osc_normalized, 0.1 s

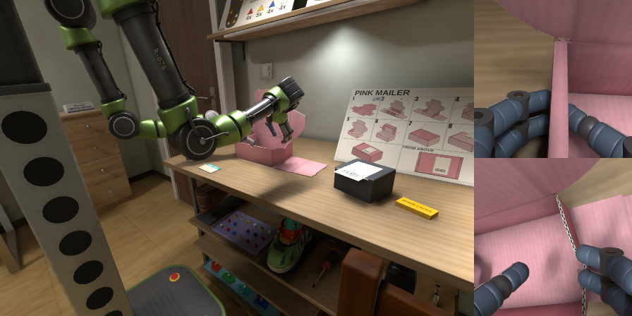R 600 -159 896, 41 21 -89, -6 -97 -25, 40, tips 0 -29 145, 12 28 147, -12 28 146. L 632 47 817, 77 6 -63, 3 -100 -5, 5, tips 0 14 143, 12 -8 145, -12 -8 144. Base. Camera -88 -705 1147, 60 72 -36, 74 -66 -9

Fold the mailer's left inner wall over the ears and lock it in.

[-0.026, -0.020, 0.002, 0.033, 0.074, -0.029, 0.36, 0.000, 0.000, 0.000, 0.000, 0.000, 0.000, 0.000, 0.000, 0.000, 0.000, 0.000, 0.000, 0.000, 0.000, 0.000, 1.00, 0.000, 0.000, 0.000, 0.000, 0.000, 0.000, 0.000, 0.000, 0.000, 0.000, 0.000, 0.000]
